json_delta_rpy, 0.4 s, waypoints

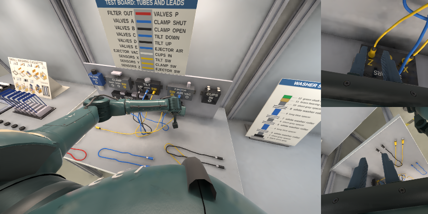R 261 -437 281, 19 34 -92, -88 47 -1, 28. L 564 48 88, 54 -1 -84, 0 100 -1, 28. Base. Head 15 45. Camera 108 21 590, 68 18 -71, 26 -97 0

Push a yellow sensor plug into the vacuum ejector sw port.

{"right": {"position": {"x": -0.4, "y": 0.1, "z": 0.1}}, "left": {"position": {"x": -127.5, "y": 37.9, "z": 58.1}, "rotation": {"roll": 0.2, "pitch": 0.4, "yaw": 0.0}}, "base": {"forward": 0.1, "left": 0.1, "turn_left": 0.0}}
